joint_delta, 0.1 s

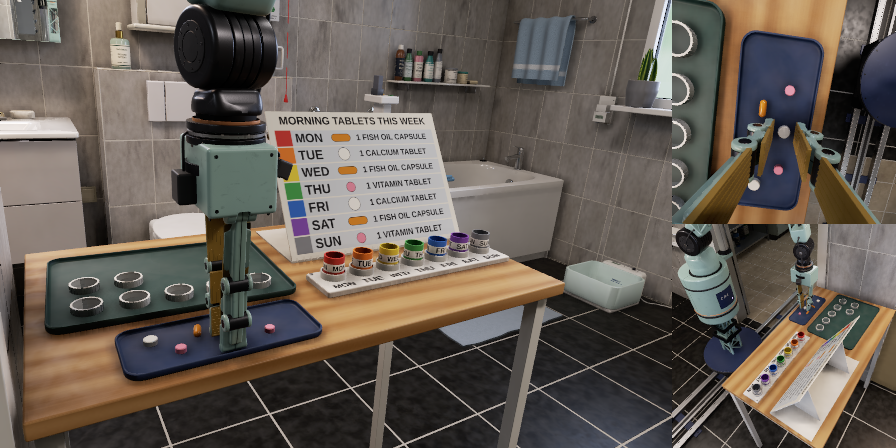R joints -16 43 127 1 10 -74, 608 169 29, 0 0 -100, -100 0 0, 31. Torso joints 151. Camera 52 356 356, 81 -50 -30, -51 -86 6

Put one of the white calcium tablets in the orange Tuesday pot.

R500501499500500500483
